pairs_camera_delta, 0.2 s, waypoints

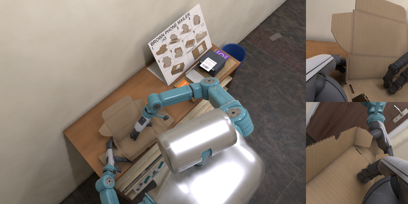R -58 163 1289, 1 46 89, -75 59 -30, 96, tips 16 -13 122, 21 106 124, 4 106 125. L -154 251 1250, 65 -23 73, 64 69 -35, 96, tips 14 34 109, 20 -128 109, 4 -127 111. Base. Camera 1223, -6 -47 -88

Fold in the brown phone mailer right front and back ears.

R: position x=+4 y=+7 z=+12 rotation rx=-0.2 ry=+0.9 rz=-0.2 grip=-7 thumb thumb_x=+4 thumb_y=+5 thumb_z=+2 index index_x=+0 index_y=+0 index_z=+0 middle middle_x=-1 middle_y=-2 middle_z=+2 | L: position x=+5 y=-5 z=-1 rotation rx=-1.4 ry=+1.4 rz=+0.0 thumb thumb_x=+1 thumb_y=-5 thumb_z=+4 index index_x=+0 index_y=+0 index_z=-1 middle middle_x=+0 middle_y=+5 middle_z=+4 | base forward=+0 left=+0 turn_left=+0.0
